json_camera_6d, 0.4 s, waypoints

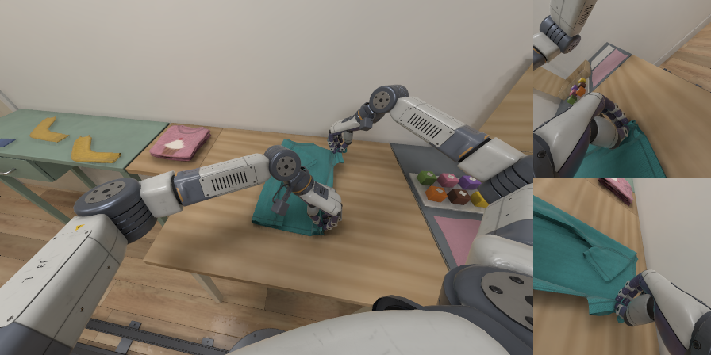R 259 -99 685, 13 70 70, -79 -35 50, 0, tips 16 42 122, 21 57 125, 4 56 124, -13 52 122, -28 54 109. L 150 126 514, 12 71 70, -96 -11 27, 0, tips 16 -43 122, 21 -57 125, 5 -55 124, -13 -53 122, -27 -54 110. Base. Head -18 46. Camera 494, 0 -69 -72
{"right": {"position": [0.259, -0.099, 0.685], "rotation": [-0.597, 0.618, -0.511, -0.791, -0.349, 0.503], "gripper": 0.000, "thumb": [0.016, 0.042, 0.122], "index": [0.021, 0.057, 0.125], "middle": [0.004, 0.056, 0.124], "ring": [-0.013, 0.052, 0.122], "little": [-0.028, 0.054, 0.109]}, "left": {"position": [0.150, 0.126, 0.514], "rotation": [-0.266, 0.699, -0.664, -0.957, -0.106, 0.271], "gripper": 0.000, "thumb": [0.016, -0.043, 0.122], "index": [0.021, -0.057, 0.125], "middle": [0.005, -0.055, 0.124], "ring": [-0.013, -0.053, 0.122], "little": [-0.027, -0.054, 0.110]}, "base": [0.000, 0.000, 0.000], "head": [-0.315, 0.803]}

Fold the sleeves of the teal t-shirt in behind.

{"right": {"position": [0.236, -0.110, 0.683], "rotation": [-0.593, 0.637, -0.492, -0.779, -0.301, 0.550], "gripper": 0.000, "thumb": [0.017, 0.052, 0.118], "index": [0.021, 0.049, 0.123], "middle": [0.004, 0.054, 0.123], "ring": [-0.013, 0.052, 0.122], "little": [-0.028, 0.055, 0.109]}, "left": {"position": [0.142, 0.121, 0.513], "rotation": [-0.265, 0.696, -0.667, -0.950, -0.070, 0.304], "gripper": 0.000, "thumb": [0.017, -0.053, 0.118], "index": [0.021, -0.049, 0.122], "middle": [0.005, -0.053, 0.123], "ring": [-0.013, -0.053, 0.122], "little": [-0.027, -0.055, 0.110]}, "base": [0.000, 0.000, 0.000], "head": [-0.312, 0.803]}
